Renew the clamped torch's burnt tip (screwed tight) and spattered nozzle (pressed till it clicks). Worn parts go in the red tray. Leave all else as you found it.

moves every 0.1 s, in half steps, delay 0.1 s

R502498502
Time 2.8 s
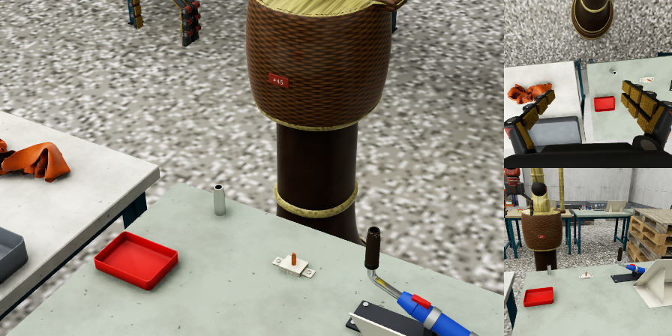C535 R448702662500600500583500444132e505568723

B502502500
B509509500
R500496502 B518517500
B526525501
B531530501
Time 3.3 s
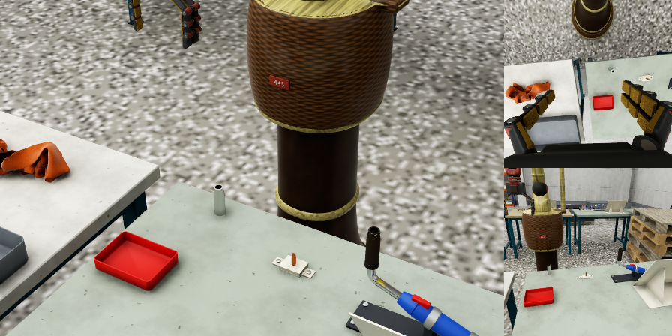C535 R449702655500600500583500444132e506569714

B534533501
B533533501
B530530501
B524524501
B516516501
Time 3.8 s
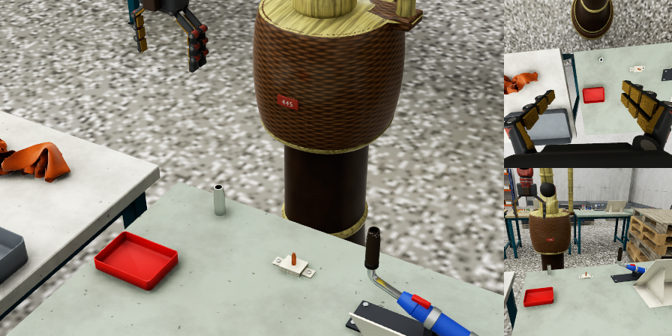C535 R454702631500600501583501444132e511568695

B507507500
hold
hold
hold
hold
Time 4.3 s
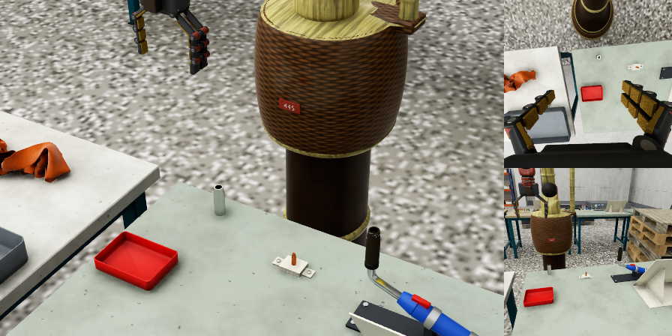C535 R454701631500600500583500444132e511568692

hold
hold
hold
hold
hold
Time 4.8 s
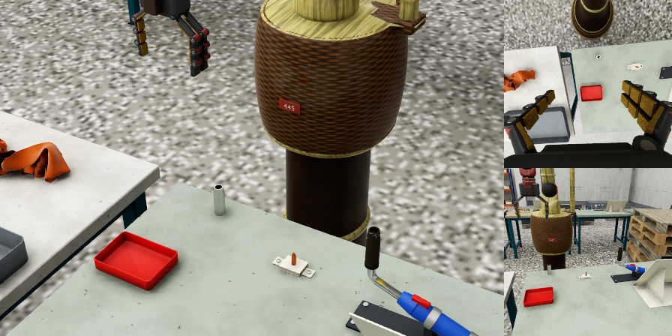C535 R455702630500600501583500444132e511568692

R502498500500500500460
R514502488500500500460
R532506475500500500460
R553510458500502500500
R569514444500502500460
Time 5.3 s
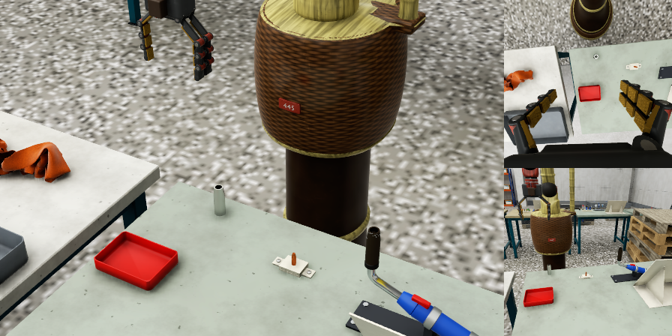C535 R460703625500600501583500444119e512569689

R579518433498504500460
R584518430498504500460
R584518430498504500460
R584518430498504498460
R583520432498504498467
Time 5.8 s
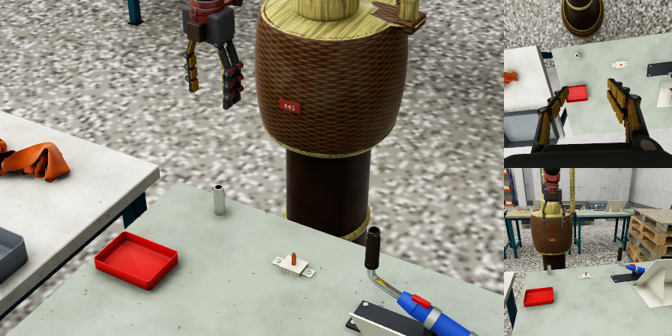C535 R480708607499600501581501441073e518572679

R581520432498504498500
R581520432498504500500
R582518430498506500500
R583518432498506498500
R583518432496506497500
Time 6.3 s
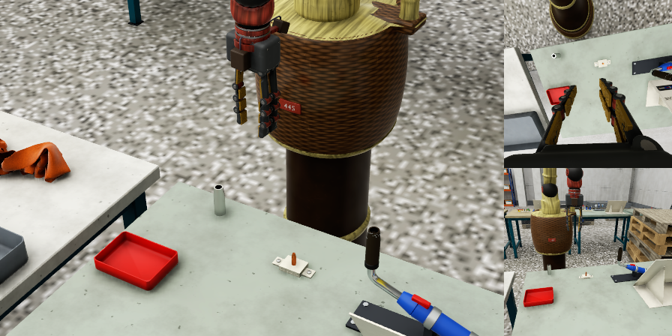C535 R503715588499600501578501437050e524577667

R581518432
R582518430498504498500
R582518430498504498500
R582520430498506500500
R581518432498506500500
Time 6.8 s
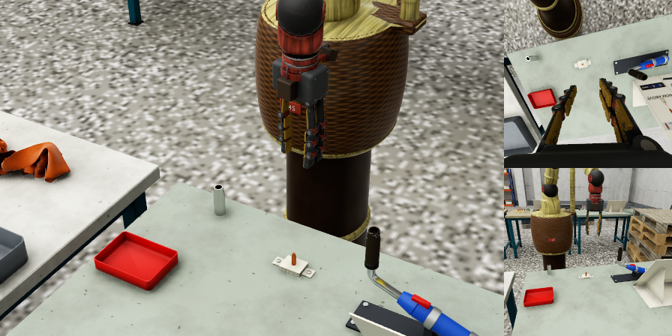C535 R522720571499600501575501434050e532585654

R583518432
R582516430496504497500
R581518432
R577518435498504498500
R570516442
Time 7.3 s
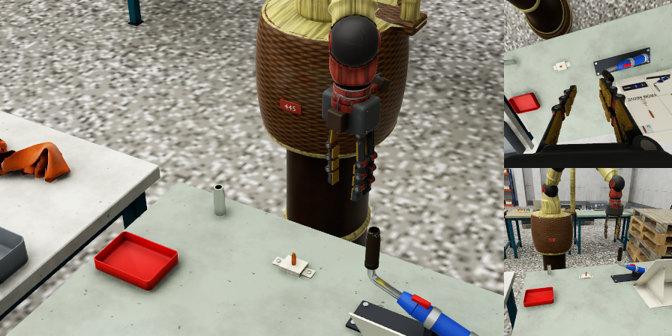C535 R542725553500600501573501432050e541596641

R554510454498502500500
R537506471
R518500489
R504496499
hold
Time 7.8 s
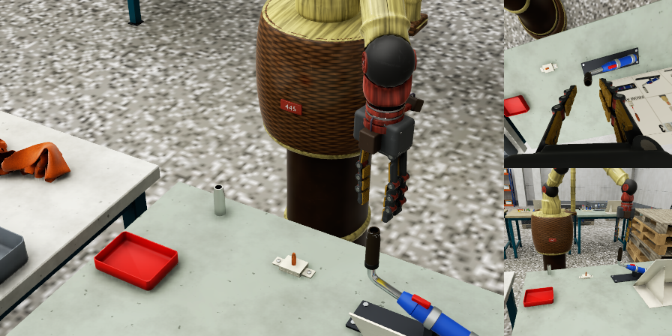C535 R551727546499600501572501431050e546602636

hold
hold
hold
hold
R499494506
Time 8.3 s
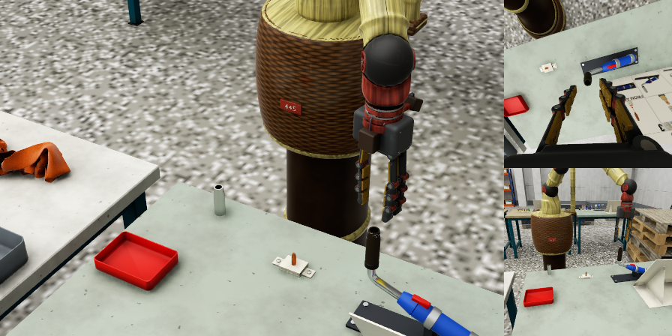C535 R551727546500600500572500431050e546602636

R499492508
hold
hold
hold
hold
hold
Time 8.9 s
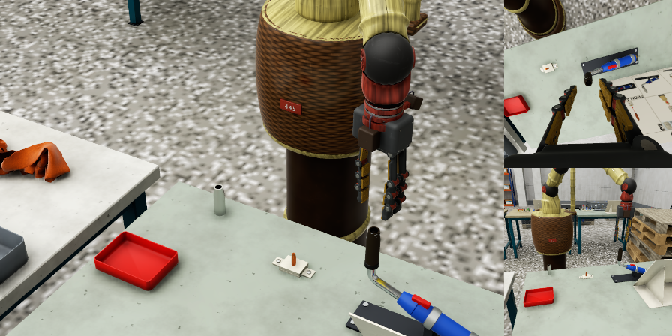C535 R551727546500600500572500431050e545602637

hold
R499496504
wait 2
R498516500
R494540499
R494570501
R498582500
R499588504
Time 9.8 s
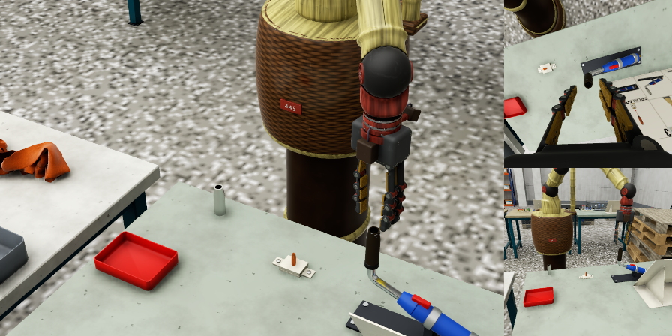C535 R550739545500600501572501431050e545609632

R499578504
R499560506
R499542504
R499520504
hold
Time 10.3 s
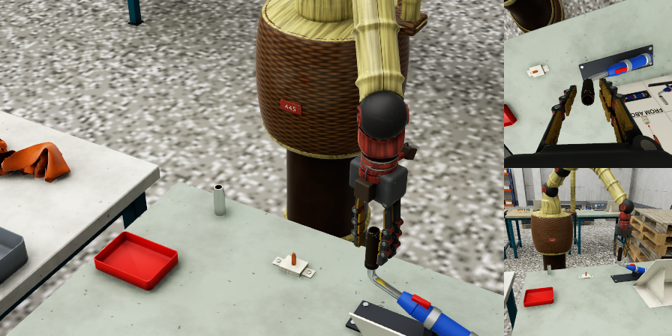C535 R550754545500600501572501431050e546617627

hold
hold
hold
R500496502500500500460
R500496502500500500460
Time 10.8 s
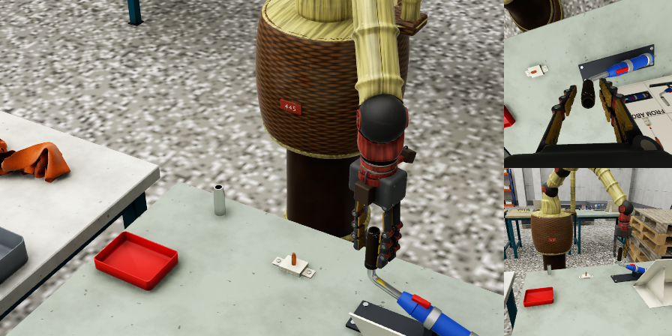C535 R550754545500600500572500431050e546617627

R499496504498500500460
hold
R499496504500500500460
R500496502500500500460
hold
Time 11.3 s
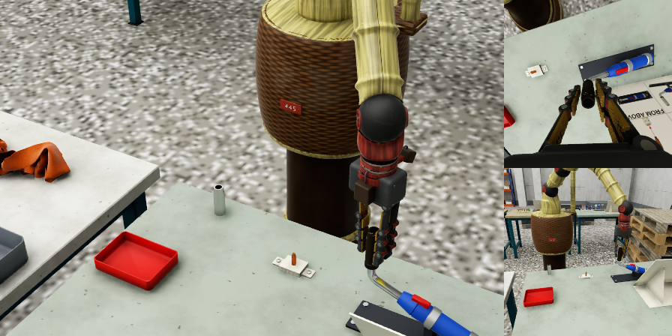C535 R550754545500600500572500431026e546617627

hold
hold
hold
hold
hold
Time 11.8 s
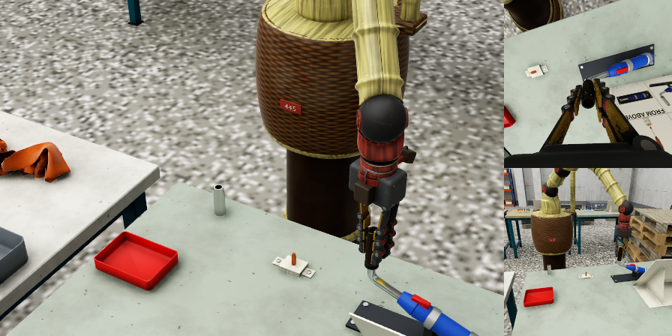C535 R550754545500600500572500431025e546617627

R499490504
R499482504
R499468504
R499454504
R499438504
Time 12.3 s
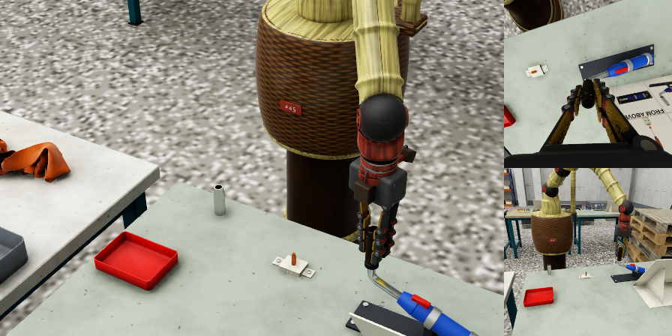C535 R550752545500600500572500431024e546615629

R499430504
R499430506502502500500
R498420502502504500500
R479416507502512500500
R448420520500522500500
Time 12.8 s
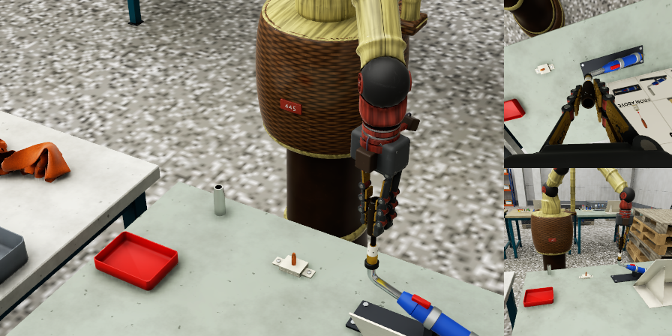C535 R549733545499600500570500429024e545605635

R416442536500530498500
R396468543500536498500
R388498545502540500500
R390518544502544502500
R392530542502546502500
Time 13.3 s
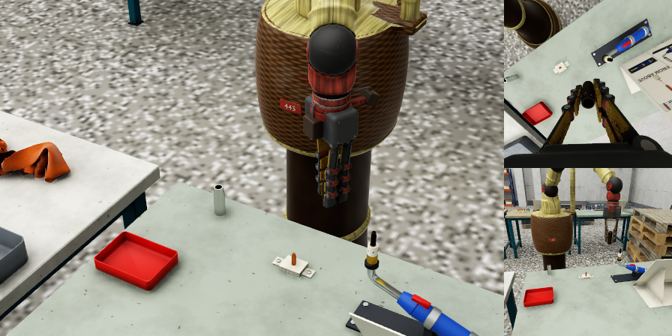C535 R525728555500600500544500410024e533597641

R395532540500548502500
R394536542500550500500
R394538544500552500500
R394540544500552502500
R394538542500552502500
